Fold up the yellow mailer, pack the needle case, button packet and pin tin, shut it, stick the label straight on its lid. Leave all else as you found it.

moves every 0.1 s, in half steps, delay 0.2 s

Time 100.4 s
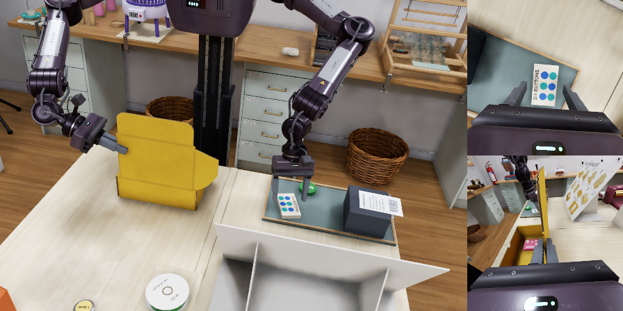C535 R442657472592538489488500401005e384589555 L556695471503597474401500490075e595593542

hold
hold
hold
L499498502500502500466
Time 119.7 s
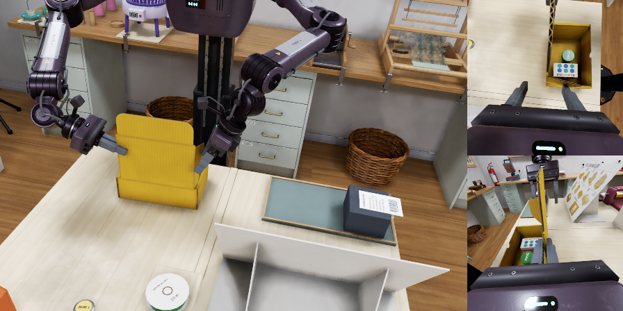C535 R442657472593536490489500401005e385590554 L489658466446584507516502599070e569585522

L482500504502498520500
hold
hold
L489498501501500508460
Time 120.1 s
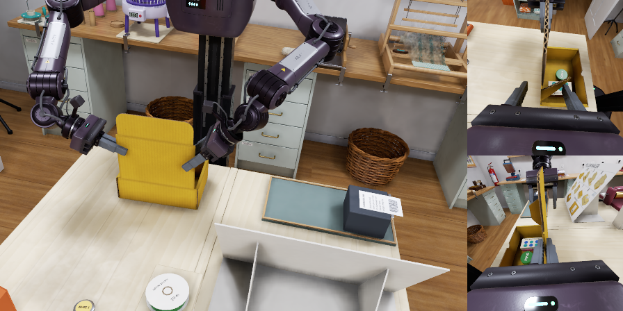C535 R442657472593536489489499401005e385590554 L483658468430571511516500599070e569590524

L478498498502500517460
L474500495504500518460
L476500494502500517500
L487500497501498511460
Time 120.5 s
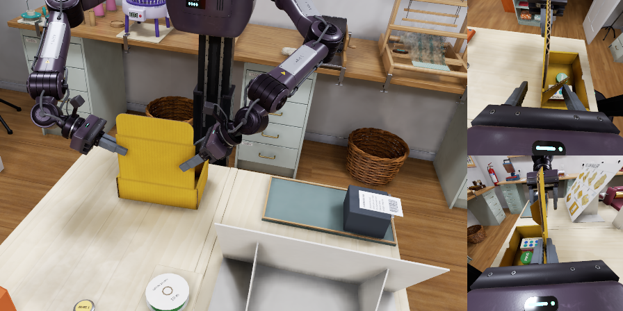C535 R442657472593536489489499401005e385590554 L480658467425565512516500599062e567592523

L496500499501498506460
L500498500
L502498501
R502502507
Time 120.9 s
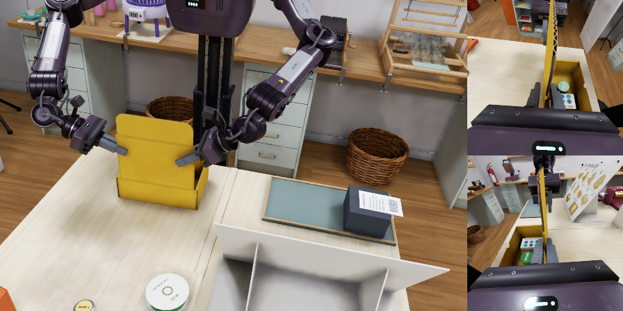C535 R442657472592536489488499401005e385590554 L477658466420559513517500599009e565594523

R502498507
R502496507 L500502500
L500506500
hold
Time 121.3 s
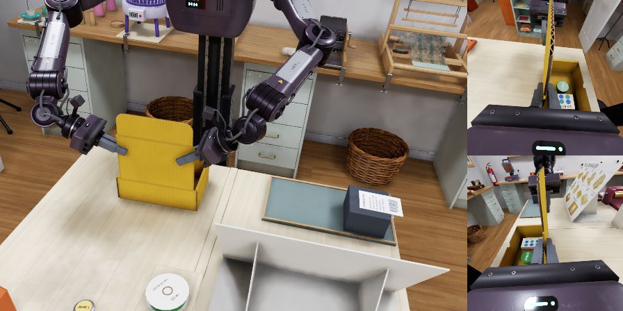C535 R442657472592537489488499401005e384590555 L477658466420559514517500598008e565593523

hold
hold
R500498503500500500500
hold
hold
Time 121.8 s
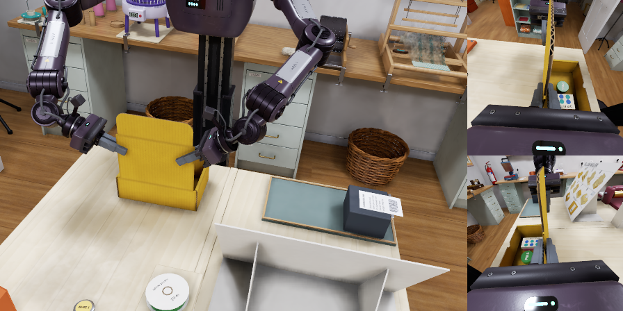C535 R442657472592537488488499401005e384590555 L477658466420559514518500598008e564593523

L502506501500496500500
R500498503
hold
hold
hold
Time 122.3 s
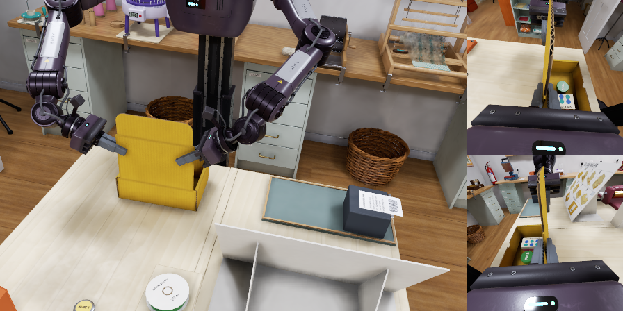C535 R442657472592537488488499401005e385590554 L476658466420559514518500598008e564593523

hold
R502498504500500500540 L502508501
R502498504500500500540 L502510501
R499496507500504500540
R497494510502506501540
R492494514502504501540
R490496520500502500540
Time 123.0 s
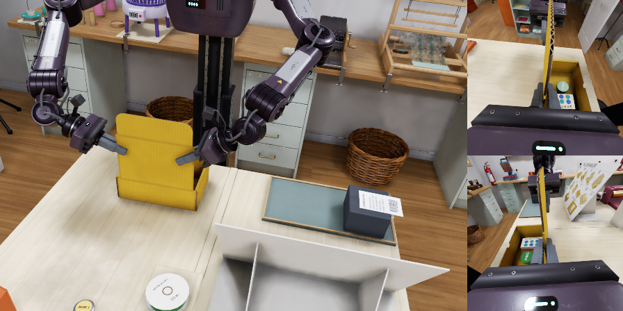C535 R442657473592537486485500401018e382590556 L476658466420558514518500598008e564593523

R487498520500502500527
R481498518500500500500
R475498513
R471500511
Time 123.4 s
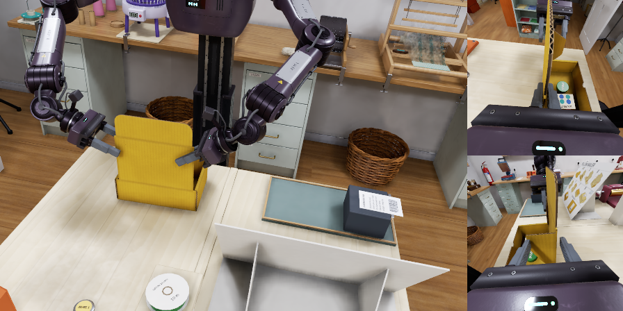C535 R438656476591538485484500401059e378589560 L476658466420558513517500599008e564594523

R461500511
R457494507500502503500
R461474492497510518500
R468452475493518535500
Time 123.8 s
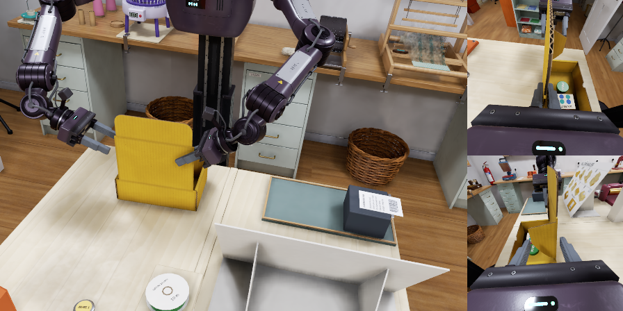C535 R430656478591538485484499401059e376588562 L476658466420558513517500599008e564594523

R470428457489526557500
R473414441485532575500
R491418430479532582500
R519430426477528586500e537428445
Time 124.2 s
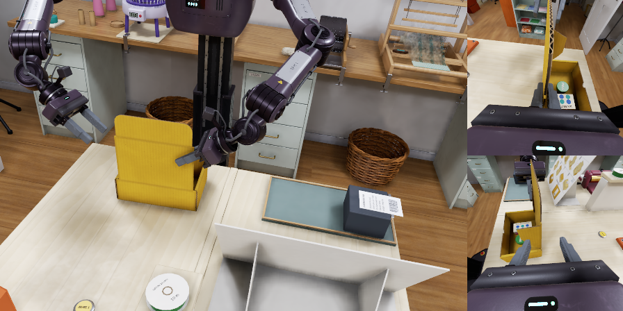C535 R422642469565568465469481407059e369573568 L476658466420558513517500599008e564594523

R558448439480518578500e572432414
R588466455489510567500
R608482475494506556500
R613488494497504546500
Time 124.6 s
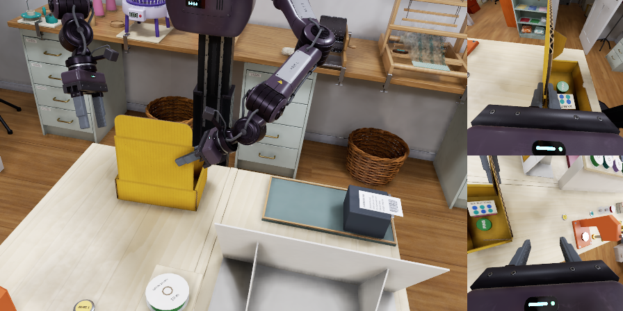C535 R433630455513584448476451416059e382559553 L476658466420558513517500599008e564594523

R584490525502502530500 L504510505
R546490551507500513500
R517504559520500500500e518490493
R510522559538500494500
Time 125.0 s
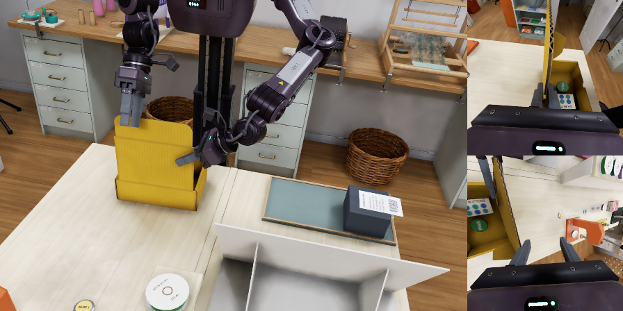C535 R451627459492585448487448416059e400554542 L476658466419557513517501599008e564594523

R509540550546500493500
R511552541547500491500e546504480
R508560532542500492500e552504479
R507560521533500493500e550512481
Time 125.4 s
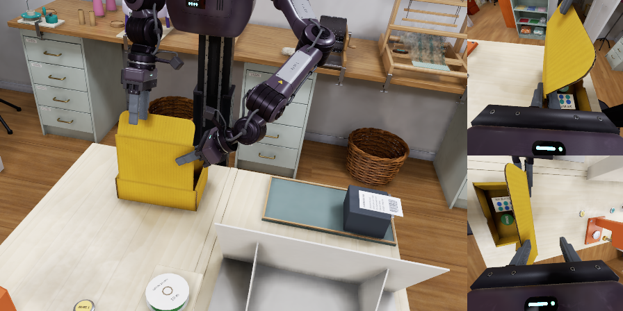C535 R452634470496597476485476404059e406553539 L476658467420558514518501598008e564594523

R507556521524500496500e539516485
R506546522512500497500e522510492 L503510502500496497500
R506540525510500497500e511510496 L504508508491496498500
R505534529508500499500e506520495 L507508518480496500500
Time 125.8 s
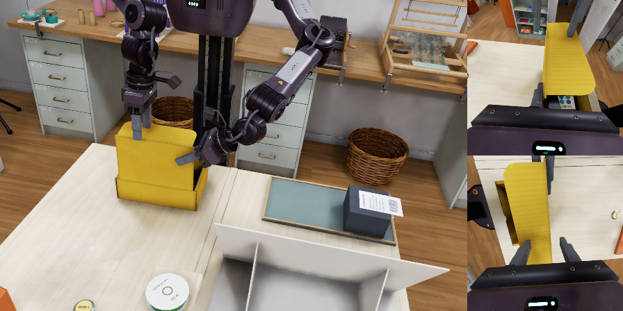C535 R453645474499600495484494401059e413555537 L476658466419558514517501598008e565594523

R507536541e487522500 L508510529465496503500
R508542555501500498500e474520505 L509514540449496506500
R509552560e474524505 L510520549440498509500
R508554555e483526502 L510522549439498511500
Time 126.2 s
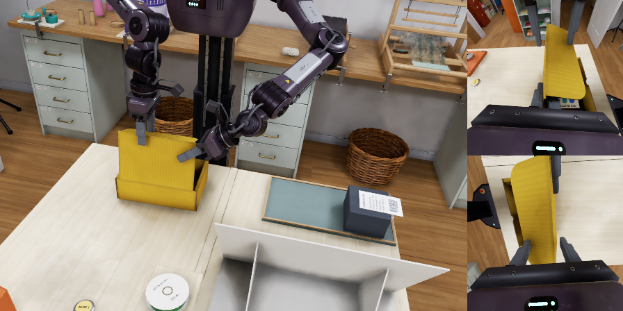C535 R455653482499600499484499401059e410558537 L477659472417556497516528595008e580600533

R506538535 L507514533459498507500
R501518516
hold
hold
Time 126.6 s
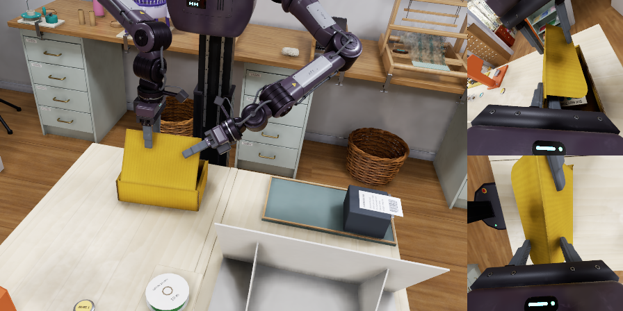C535 R456660490499600498484498401060e407560538 L479662479415549480513556582007e590603543

hold
hold
R497504510503500500490 L498498506499500502500
R499502514500500500490 L498498506496500502500
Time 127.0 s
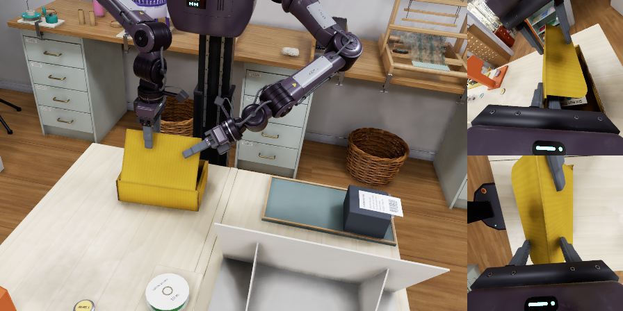C535 R456660490500600498484498401060e407561538 L479663479415549480513556582007e590603543

R499504512492500501490 L499498504496500502500
R499508507480498502500 L499500504494498501500
R499512507472498504491 L502502504492496501500
R500516510468500505500 L501504508488496503500
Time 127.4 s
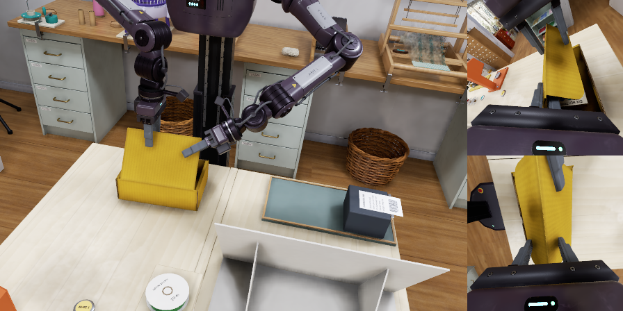C535 R456660490498600491485490402051e404560539 L479663480414548480514559580007e591603544

R501524516465500506500 L502510514476498504500
R501532521465500506500 L502516520468498505500
R502538524462500506500 L503520522464498507500
R502542524457500507500e513530493 L503524522460500509500
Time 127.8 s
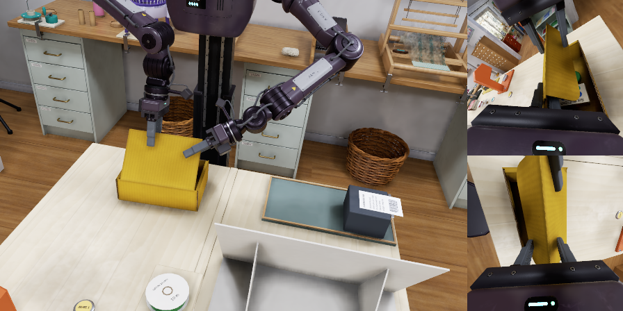C535 R456665493494593465486465408047e400562540 L479666482414541471512572568007e593606548

R501542521459500507495 L501524521460500509500
R499538517465500506500 L499522517465500509500
R499530512472500504500 L499518512474500508500
R498522509480500502500 L500512510482500507500
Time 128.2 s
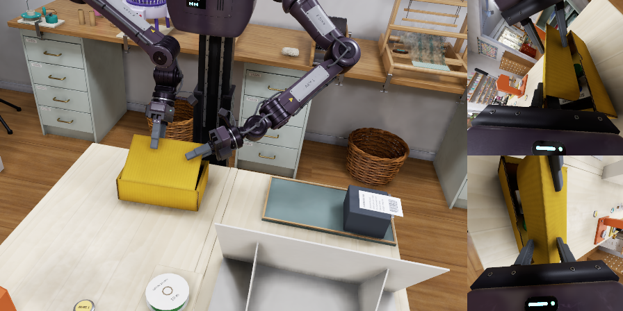C535 R457673497490578439488438423046e404570539 L480671486412527461508590543007e593612554

R499514504488500503500 L499506507489498504500
R498508503493500502500 L499502504
hold
R498504503 L498498503500500503500
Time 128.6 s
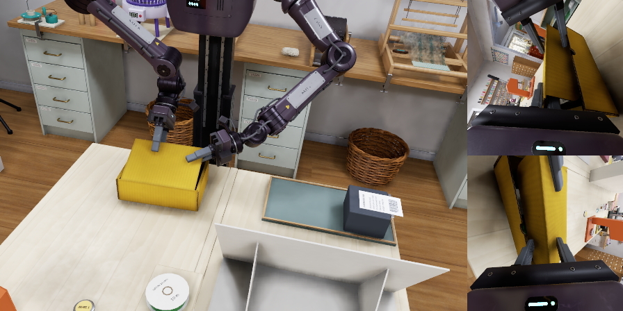C535 R457676498489571430490430430045e406574538 L480674487412521458507594534007e591614555

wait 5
L498494503
hold
R499502502
hold
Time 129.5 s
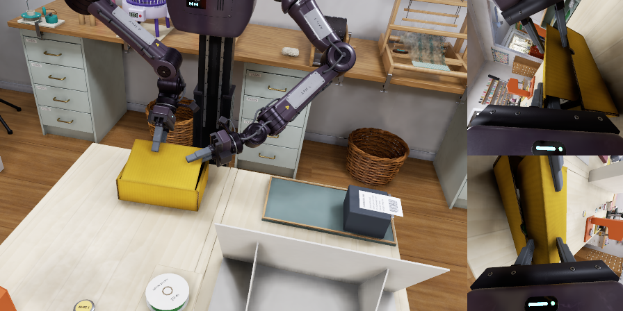C535 R457676498489571430490429430045e406574538 L480674487412521458507594534007e591614555

hold
L496500505500500503515
L497506508
hold
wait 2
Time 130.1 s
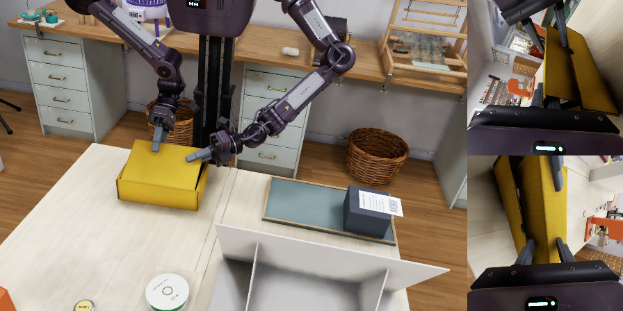C535 R457676498489571431490430430043e406574538 L480674488411521458506594533019e591615555

L502502504
hold
hold
R499498502498502499500
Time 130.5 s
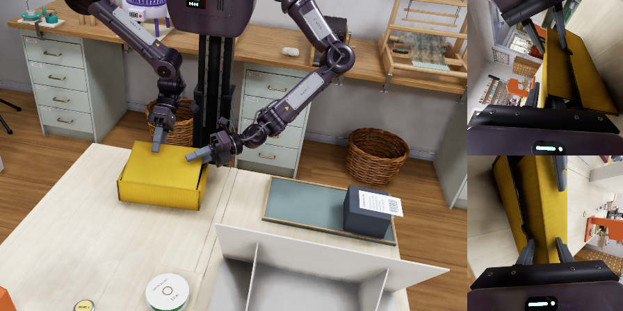C535 R457676498489571431490430430043e406574538 L480675488411520458506594534022e591615556

hold
R499500502
L502498504
R500500500 L512496507
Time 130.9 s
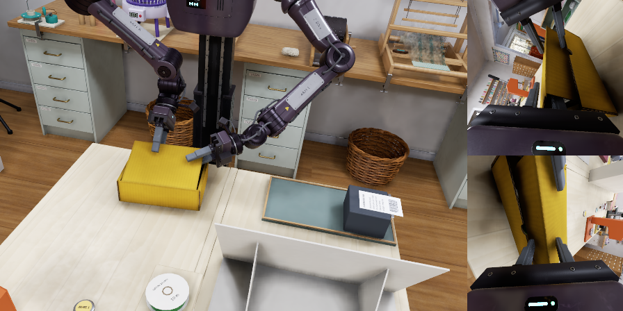C535 R457676498489571430490429430043e406574538 L480675488411520458506594534023e591615556

R500502500 L523494513
R500502500 L537490518
R499500502507500498500 L546488526
R499496504522500494500 L555486527
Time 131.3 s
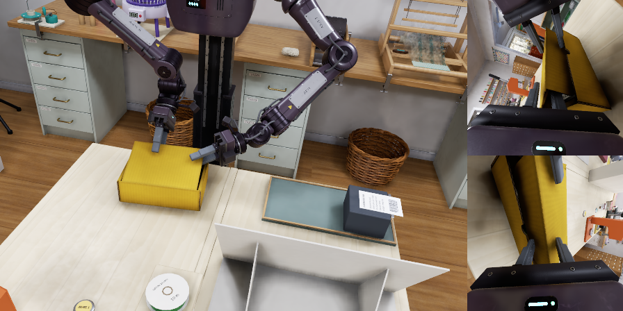C535 R457676497489571430489429430043e406575538 L485674490411520458506594534023e595613558

R498494506539502492500 L554476524
R499496507552502492500 L545456517
R498500509559500490500e489478504 L548446507498504499500
R499504512561500489500 L573450494495514494500
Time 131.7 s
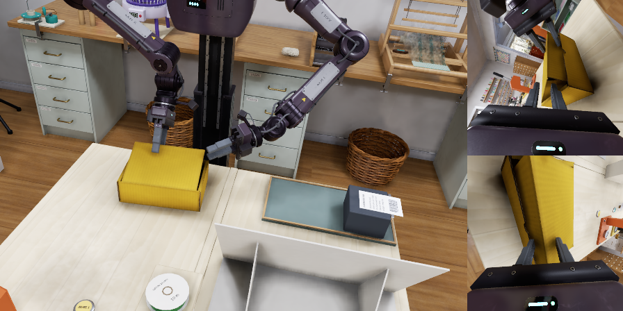C535 R457675498492587452486451414042e402570539 L497668495411520458505594534022e604604563

R500506510557500491500 L600462482491524488500
R503512510549500492500 L612480473489532484500
R501516508542500492500 L616492468491536483500
R498518506538500494500 L617496467491536483500
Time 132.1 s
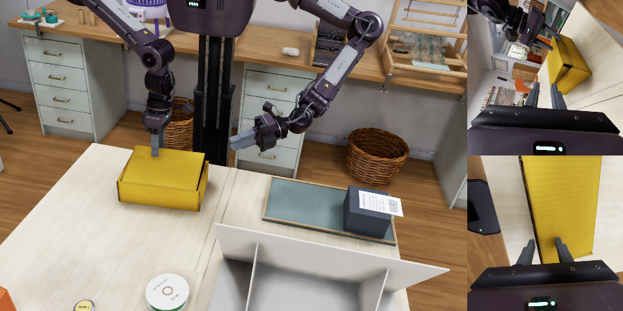C535 R458677500499600496484496401042e404570538 L521660491407527474521595525022e611590565

R498518506529500495500 L616496468488534483500
R499516504515500497500 L609496471489534484500
R498514503 L601496474491532485500
R498508503 L592492475491530485500
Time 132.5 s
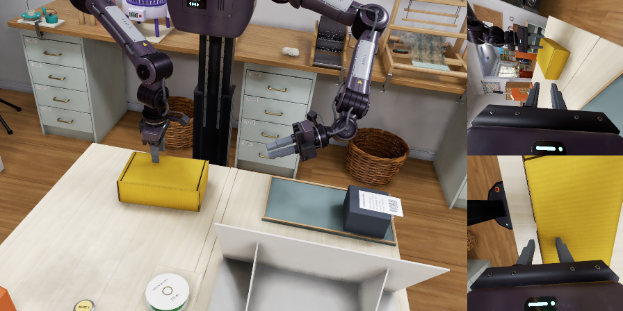C535 R458681500502599514484514402042e410574536 L543660484407536493535593512022e609586558

L588494475491528485500
R498498503 L586494471490526487500
R496472502496502499500 L580492471490524487500
R486452492489506489500e455464513 L562490479493520489500
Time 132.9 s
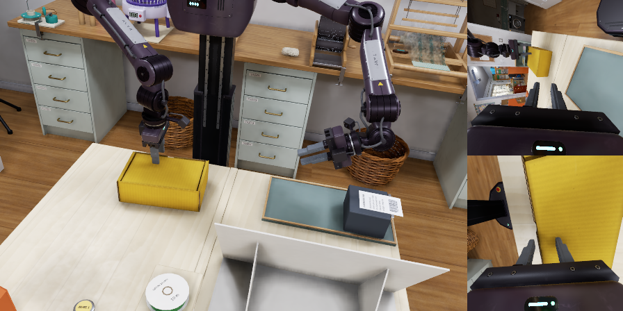C535 R458680500502599513484513402042e410574536 L566660478412546511546589496022e598580540

R461456472480512464500e397476544 L529490495
R438468452473520441500e360504579 L504494505498504496500
R424472441468524430500
R422472434467524429500
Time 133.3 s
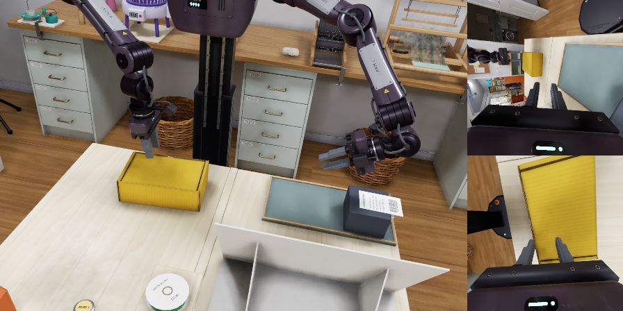C535 R451673493527596498477505403042e389570547 L573659476414549516549587492022e592580534

R428476439469522435500 L499498502
R444478451476518449500
R468486473485512471500
R489494491
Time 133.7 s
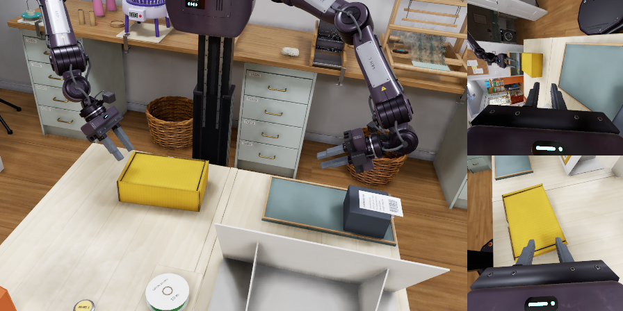C535 R436667481565571473463499407042e372579565 L572658476415550516549587491022e591580534

hold
hold
hold
hold
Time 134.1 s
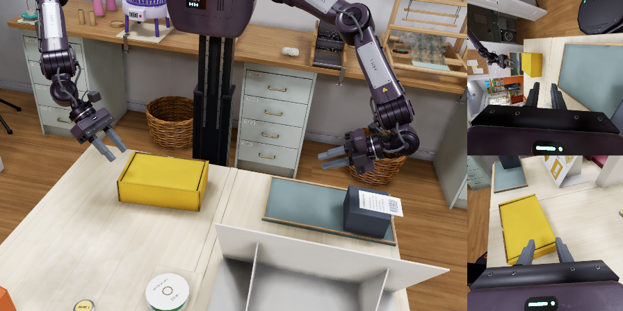C535 R435666479567567469461498408042e371581567 L573659476415550516549587491022e591580534

hold
hold
R499500502
hold
hold
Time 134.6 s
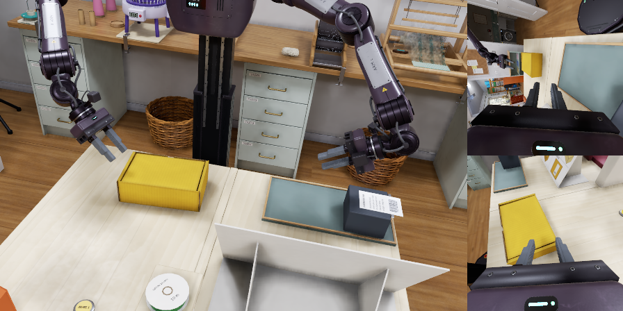C535 R434667479567567469460498408042e371581567 L573659476415550516549587491022e591580534

hold
B500503500
B501510499
B502520498
R507498501500500500500 B502529497
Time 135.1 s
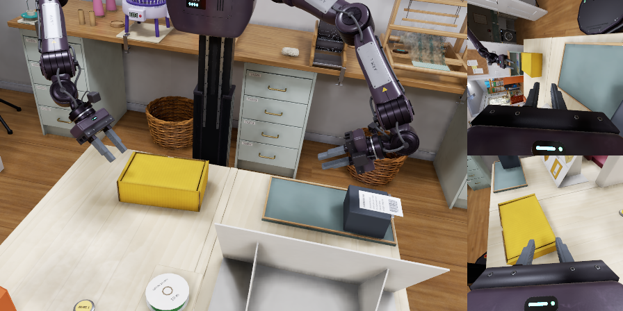C535 R435667479568567469460498408042e373581567 L573658476415550516549587491022e593580533

R510498500 B502537497
B503545497
B504551496
B505554495
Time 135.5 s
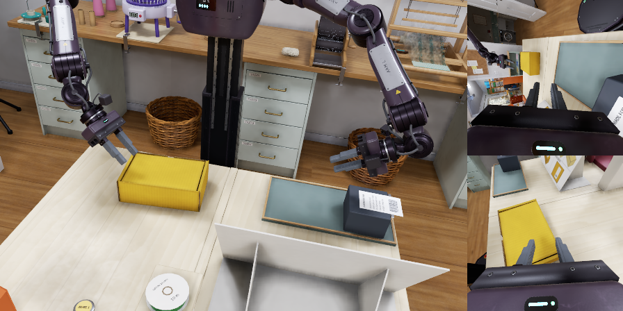C535 R450667476567567469460498409042e388581564 L588659471415550517549587491022e608580529

B505556495
B504556495
B504555495
B504552496
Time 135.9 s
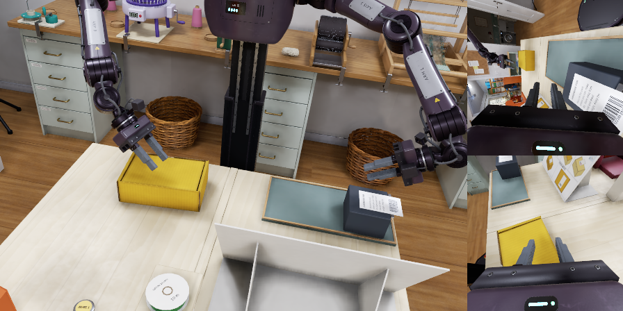C535 R472667470567567468458498409042e411581560 L610659463415550518549587490022e631580521

B503547497
B503541497
B503533497
B502525497
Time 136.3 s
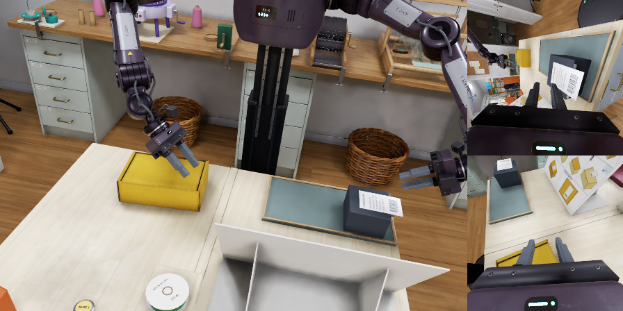C535 R490667466566567467457498410042e431581556 L628659458415550519549587489022e650580515

B501516498
hold
hold
hold
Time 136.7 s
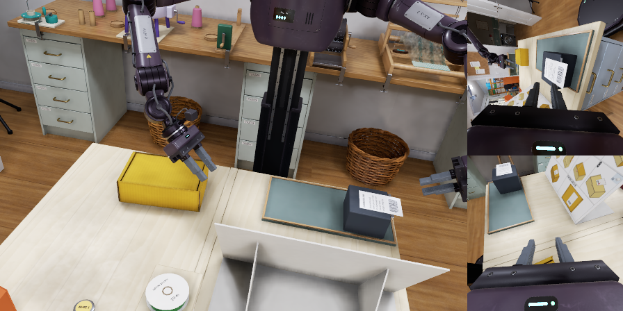C535 R498667464566567466456498410042e438581555 L636659454415550519549587489022e657579512

hold
hold
hold
R500498503 L499524504500500500508
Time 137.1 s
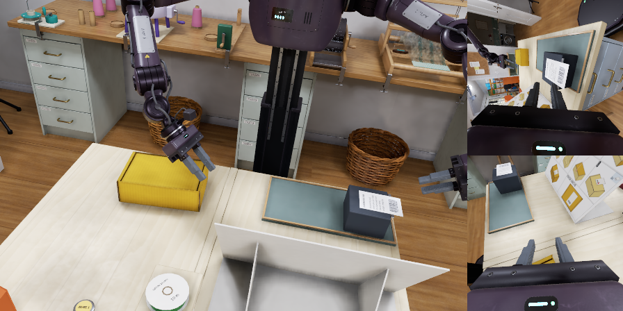C535 R497667464566567466456498410042e438581555 L635658455416550519549587489022e657580512

L494550505
L480560510
L467558513499500502500
L465550513
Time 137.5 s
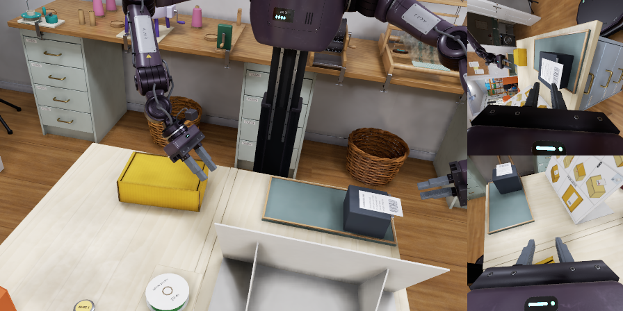C535 R498667464566567466457498410042e438581555 L635666455416550520549587489027e653588511

L465540513498500499500
L470526510
L477514510
L485506509
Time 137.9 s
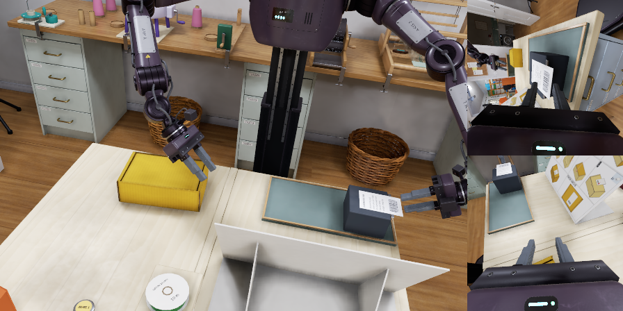C535 R497667464566567466457498410042e438581555 L627677457415550520548587488030e650594512

L494500505
L498498503
L498498503
hold
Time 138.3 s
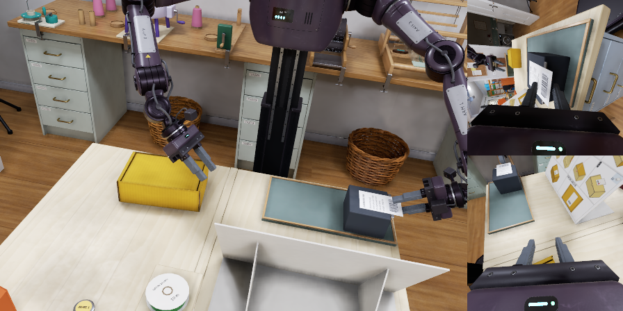C535 R497667464566567466457498410042e438581555 L625679458416550519549587489030e651594512

hold
L499496504500500500470
hold
hold
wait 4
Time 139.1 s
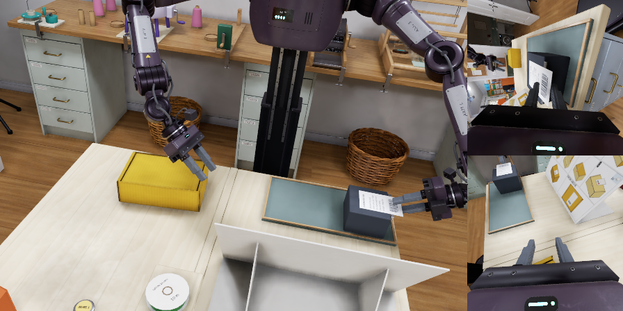C535 R497667464566567466457498410042e438581555 L625679458416550520548587489009e650594512

hold
hold
hold
hold
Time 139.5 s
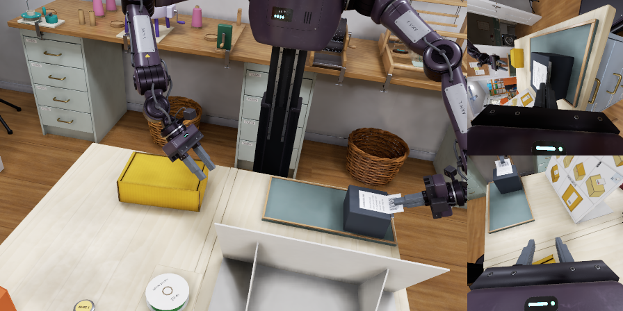C535 R497667465566567466457498410042e438581555 L624677458414548520546588489000e650594512

L502514504
L502510504
L502492504
L503470502
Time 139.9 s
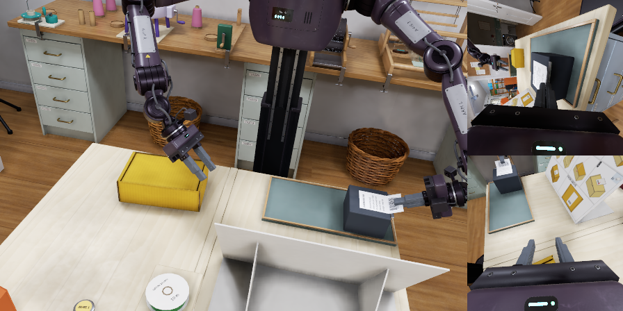C535 R497667465566567466457498410042e438581555 L624677458414548520546588489000e650594512

L503440502
L501420506
L494410508498498499500e530440510
L481412508500494500500e532450520
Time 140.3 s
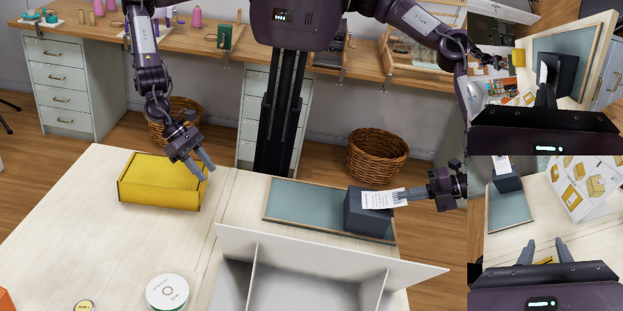C535 R498667464566567467457498410042e438581555 L625666457415550519548587489000e659582514

R499500502 L453444509500486503500e550478544
L426476511500476503500
L415488512499470502500
L399492513498462503500
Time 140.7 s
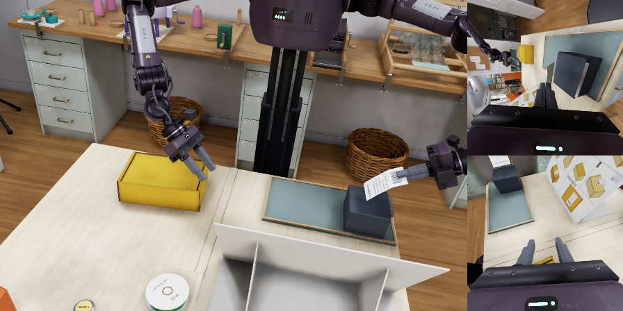C535 R497667464566567466457498410042e438581555 L613653459413549507549587495000e670576525

L381496514496456505500
L372496515495452506500
L371496514497452508500
L373498513498452506500
